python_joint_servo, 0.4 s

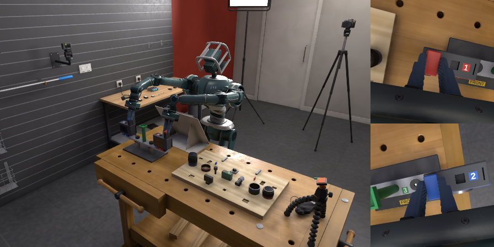R joints 107 32 -109 57 -80 69 22, 673 -272 234, 37 2 -93, 5 -100 0, 20. L joints 102 13 -98 60 -95 77 51, 653 79 234, 40 2 -92, 5 -100 0, 20. Torso joints 474. Base. Camera 1749 1197 969, -69 -60 -40, -66 76 -1
right.servo_j([1.869, 0.556, -1.905, 1.003, -1.400, 1.209, 0.378])
right.gripper.move(0.020)
left.servo_j([1.784, 0.224, -1.705, 1.049, -1.666, 1.340, 0.898])
left.gripper.move(0.020)
torso.move(0.474)
base.move(0.000, 0.000, 0.000)

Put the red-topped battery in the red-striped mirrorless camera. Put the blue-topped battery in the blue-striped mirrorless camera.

right.servo_j([1.827, 0.564, -1.914, 1.020, -1.422, 1.157, 0.395])
right.gripper.move(0.000)
left.servo_j([1.741, 0.225, -1.720, 1.056, -1.690, 1.295, 0.913])
left.gripper.move(0.000)
